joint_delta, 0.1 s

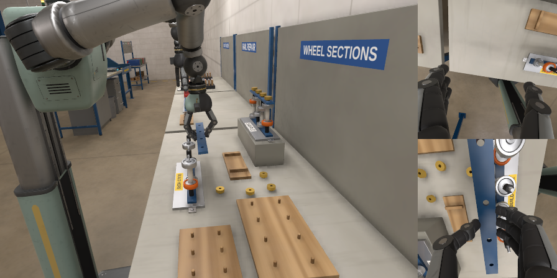R joints 107 18 -112 114 -69 7 10, 443 -49 186, 2 0 -100, -99 10 -2, 24, tips 0 -20 143, 23 21 146, 0 21 146, -23 21 146. L joints 147 57 -140 126 -75 23 -121, 425 330 302, 1 0 -100, 0 -100 0, 126, tips 0 76 145, 23 -74 147, 0 -74 147, -23 -74 147. Torso joints 848. Base. Camera 332 -915 488, 15 93 -35, 98 -17 -5

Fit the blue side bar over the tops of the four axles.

R516516492549508500529485t500528486i500483494m500482494r500483494 L500500500499500500499500 B500500500
